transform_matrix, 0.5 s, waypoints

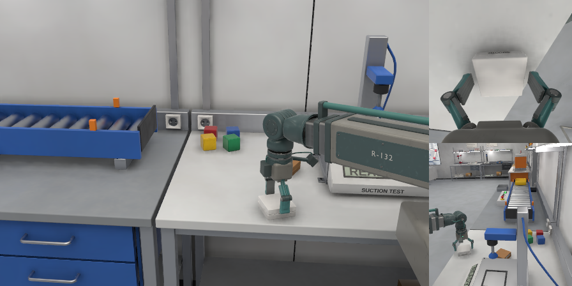R 389 -350 25, 0 0 -100, -33 94 0, 95. Camera 461 701 625, 9 -92 -38, -100 -9 0
matrix: -0.944 -0.329 -0.001 0.389 -0.329 0.944 0.004 -0.350 0.000 0.004 -1.000 0.025; gripper: 0.095

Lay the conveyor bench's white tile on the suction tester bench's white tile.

matrix: -0.944 -0.329 -0.001 0.389 -0.329 0.944 0.004 -0.351 0.000 0.004 -1.000 0.102
